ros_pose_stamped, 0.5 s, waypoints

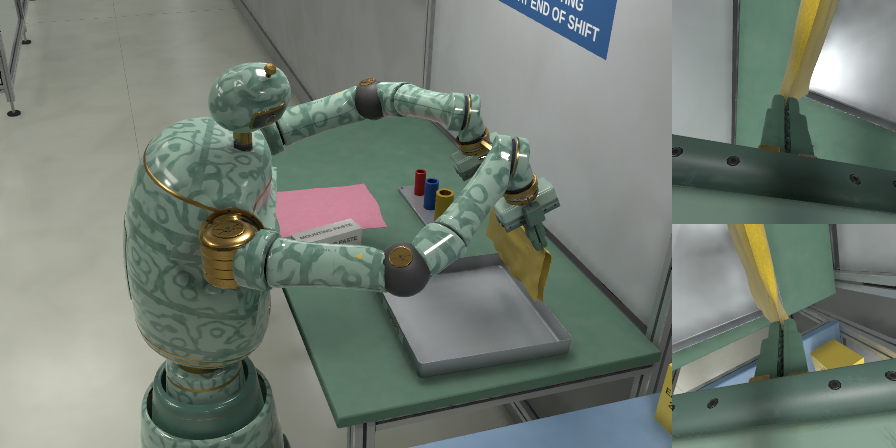R 694 -160 248, 41 8 -91, 90 15 41, 2. L 654 51 249, 42 6 -91, -89 -16 -42, 2. Base. Camera 231 -1438 1048, 5 86 -50, 100 -5 0
right_pose: {position: {x: 0.6945, y: -0.1604, z: 0.2483}, orientation: {x: 0.629, y: 0.748, z: 0.164, w: 0.134}}
right_gripper: {position: 0.0023}
left_pose: {position: {x: 0.6541, y: 0.0506, z: 0.2487}, orientation: {x: -0.748, y: 0.628, z: -0.143, w: 0.162}}
left_gripper: {position: 0.0023}
base: {forward: 0.0000, left: 0.0000, turn_left: 0.000}

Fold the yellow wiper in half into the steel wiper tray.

right_pose: {position: {x: 0.7024, y: -0.1559, z: 0.2406}, orientation: {x: 0.631, y: 0.747, z: 0.163, w: 0.133}}
right_gripper: {position: 0.0013}
left_pose: {position: {x: 0.6610, y: 0.0551, z: 0.2410}, orientation: {x: -0.747, y: 0.628, z: -0.141, w: 0.164}}
left_gripper: {position: 0.0000}
